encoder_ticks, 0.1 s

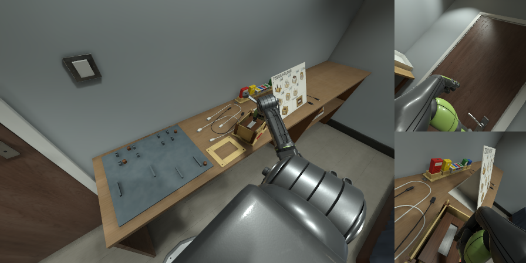R joints -5 43 40 93 14 -83 53, 332 -689 115, 17 -1 -99, 13 -99 3, 0, tips 21 44 80, 18 47 124, 6 44 74, -10 40 66, -22 38 60. L joints -48 11 74 143 108 -25 32, 254 436 389, 90 -44 0, -42 -85 -33, 96, tips 15 12 123, 21 -106 124, 4 -106 125, -13 -107 122, -28 -104 102. Torso joints 421. Base. Head -40 45. Camera 80 -53 632, 54 -45 -71, -64 -77 0
1995,2538,2501,3106,2202,1099,2651,0,21,44,80,18,47,124,6,44,74,-10,40,66,-22,38,60,1506,2175,2893,3673,3274,1765,2410,96,15,12,123,21,-106,124,4,-106,125,-13,-107,122,-28,-104,102,421,0,0,2048,1592,2564

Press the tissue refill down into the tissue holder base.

1994,2537,2501,3106,2201,1100,2652,0,20,40,99,15,66,128,6,44,74,-9,40,66,-22,39,60,1506,2175,2892,3673,3274,1764,2410,96,15,12,123,21,-106,124,4,-106,125,-13,-107,122,-28,-104,102,421,0,0,2048,1593,2564
